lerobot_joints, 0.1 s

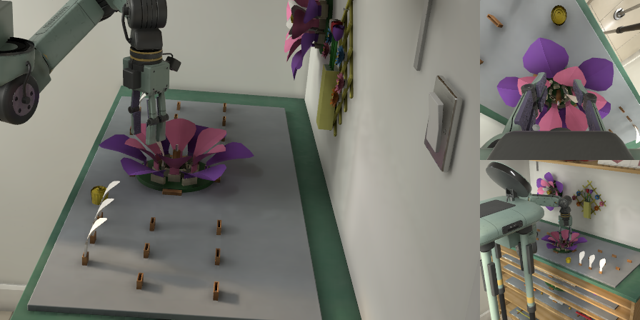R joints -64 117 62 130 -126 -93 60, 529 -57 139, 2 3 -100, -73 68 1, 48. Torso joints 575. Base. Camera 668 -1512 695, 4 92 -39, 100 -1 8
{"j1.pos": -64.2, "j2.pos": 116.7, "j3.pos": 62.2, "j4.pos": 129.5, "j5.pos": -126.1, "j6.pos": -93.5, "j7.pos": 60.2, "grip.pos": 40, "t1.pos": 574.8, "forward.pos": 0.0, "left.pos": 0.0, "turn_left.pos": 0.0}

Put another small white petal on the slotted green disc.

{"j1.pos": -57.1, "j2.pos": 117.4, "j3.pos": 63.2, "j4.pos": 128.5, "j5.pos": -127.0, "j6.pos": -93.7, "j7.pos": 26.9, "grip.pos": 41, "t1.pos": 574.6, "forward.pos": 0.0, "left.pos": 0.1, "turn_left.pos": 0.0}
